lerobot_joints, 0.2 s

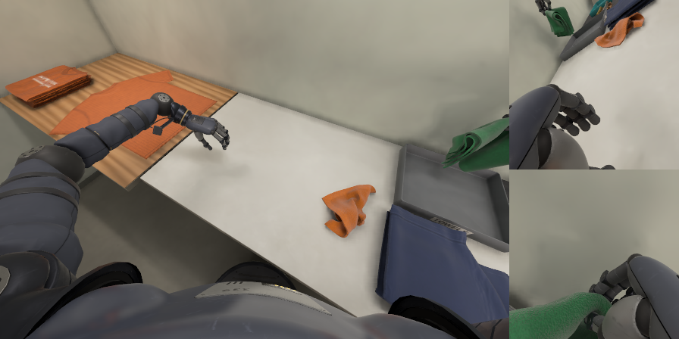R joints 77 83 -68 71 80 -44 7, 576 -676 245, 28 -9 -95, 91 -30 30, 4, tips 13 43 122, 21 61 126, 4 62 126, -12 57 123, -27 57 109. L joints 67 47 -73 71 130 -72 -84, 558 196 87, -2 -30 -95, 7 95 -31, 50, tips 15 -14 125, 21 -79 126, 4 -80 126, -12 -80 122, -28 -82 110. Torso joints 665. Base. Head 6 54. Camera 123 7 566, 58 6 -81, 10 -100 0
{"right_j1.pos": 77.0, "right_j2.pos": 83.3, "right_j3.pos": -68.2, "right_j4.pos": 70.6, "right_j5.pos": 80.0, "right_j6.pos": -43.7, "right_j7.pos": 6.8, "right_grip.pos": 4, "right_thumb_x.pos": 12.8, "right_thumb_y.pos": 42.7, "right_thumb_z.pos": 121.9, "right_index_x.pos": 20.6, "right_index_y.pos": 60.9, "right_index_z.pos": 125.6, "right_middle_x.pos": 3.8, "right_middle_y.pos": 62.2, "right_middle_z.pos": 125.6, "right_ring_x.pos": -12.5, "right_ring_y.pos": 57.0, "right_ring_z.pos": 122.5, "right_little_x.pos": -27.2, "right_little_y.pos": 56.7, "right_little_z.pos": 109.2, "left_j1.pos": 66.7, "left_j2.pos": 46.9, "left_j3.pos": -73.0, "left_j4.pos": 70.9, "left_j5.pos": 130.0, "left_j6.pos": -72.0, "left_j7.pos": -84.2, "left_grip.pos": 52, "left_thumb_x.pos": 14.9, "left_thumb_y.pos": -14.3, "left_thumb_z.pos": 124.7, "left_index_x.pos": 20.8, "left_index_y.pos": -79.3, "left_index_z.pos": 125.5, "left_middle_x.pos": 3.9, "left_middle_y.pos": -79.6, "left_middle_z.pos": 125.6, "left_ring_x.pos": -12.4, "left_ring_y.pos": -80.2, "left_ring_z.pos": 121.5, "left_little_x.pos": -27.6, "left_little_y.pos": -81.7, "left_little_z.pos": 109.6, "t1.pos": 664.8, "forward.pos": 0.0, "left.pos": 0.0, "turn_left.pos": 0.0, "pan.pos": 5.7, "tilt.pos": 54.3}

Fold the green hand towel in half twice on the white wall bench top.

{"right_j1.pos": 81.2, "right_j2.pos": 80.6, "right_j3.pos": -74.0, "right_j4.pos": 63.7, "right_j5.pos": 79.3, "right_j6.pos": -42.3, "right_j7.pos": 7.3, "right_grip.pos": 0, "right_thumb_x.pos": 19.7, "right_thumb_y.pos": 70.5, "right_thumb_z.pos": 107.2, "right_index_x.pos": 19.5, "right_index_y.pos": 40.0, "right_index_z.pos": 117.5, "right_middle_x.pos": 4.4, "right_middle_y.pos": 50.3, "right_middle_z.pos": 120.5, "right_ring_x.pos": -12.4, "right_ring_y.pos": 54.3, "right_ring_z.pos": 121.6, "right_little_x.pos": -27.1, "right_little_y.pos": 56.6, "right_little_z.pos": 109.2, "left_j1.pos": 67.0, "left_j2.pos": 47.0, "left_j3.pos": -73.0, "left_j4.pos": 71.0, "left_j5.pos": 130.1, "left_j6.pos": -72.2, "left_j7.pos": -83.9, "left_grip.pos": 52, "left_thumb_x.pos": 14.8, "left_thumb_y.pos": -14.6, "left_thumb_z.pos": 124.7, "left_index_x.pos": 20.8, "left_index_y.pos": -79.1, "left_index_z.pos": 125.5, "left_middle_x.pos": 3.8, "left_middle_y.pos": -79.5, "left_middle_z.pos": 125.6, "left_ring_x.pos": -12.4, "left_ring_y.pos": -80.0, "left_ring_z.pos": 121.5, "left_little_x.pos": -27.6, "left_little_y.pos": -81.7, "left_little_z.pos": 109.6, "t1.pos": 661.5, "forward.pos": 0.0, "left.pos": 0.0, "turn_left.pos": 0.0, "pan.pos": 5.6, "tilt.pos": 54.3}
